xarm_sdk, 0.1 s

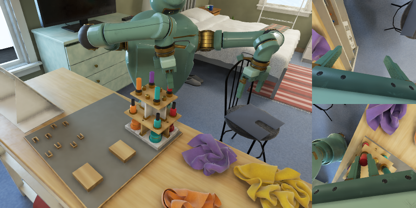R 531 -22 252, 0 21 -98, 100 0 0, 17. L 477 344 174, 0 0 -100, -38 92 0, 110. Camera 1190 -161 634, -81 11 -58, 10 99 5
right.set_servo_cartesian([530.8, -21.7, 251.8, 179.9, -12.4, 89.9])
right.set_gripper_position(135)
left.set_servo_cartesian([477.4, 344.2, 173.8, 180.0, -0.1, -157.4])
left.set_gripper_position(850)

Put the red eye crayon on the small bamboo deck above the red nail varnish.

right.set_servo_cartesian([530.8, -21.8, 250.7, 179.9, -12.4, 89.9])
right.set_gripper_position(3)
left.set_servo_cartesian([477.2, 344.2, 173.9, 180.0, -0.1, -157.3])
